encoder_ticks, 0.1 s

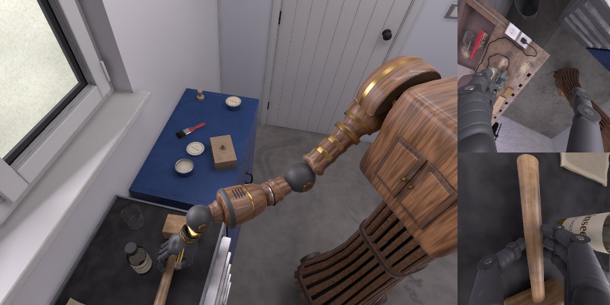R joints 43 -8 51 -1 -62 27, 796 -122 995, 52 13 -84, 80 -43 43, 23, tips 0 -20 144, 23 19 146, 0 21 146, -23 18 146. L joints -33 135 41 -37 95 -122, 508 687 1455, 0 0 -100, 0 -100 0, 126, tips 0 76 145, 23 -74 147, 0 -74 147, -23 -74 147. Torso joints 926. Camera 704 226 1925, -20 -61 -76, -95 32 -1
2532,1955,2634,2041,1340,2358,23,0,-20,144,23,19,146,0,21,146,-23,18,146,1677,3581,2520,1628,3129,657,126,0,76,145,23,-74,147,0,-74,147,-23,-74,147,926

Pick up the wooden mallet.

2534,1957,2634,2045,1336,2354,9,0,5,132,23,4,141,0,4,140,-23,5,142,1679,3581,2523,1627,3128,658,126,0,76,145,23,-74,147,0,-74,147,-23,-74,147,926
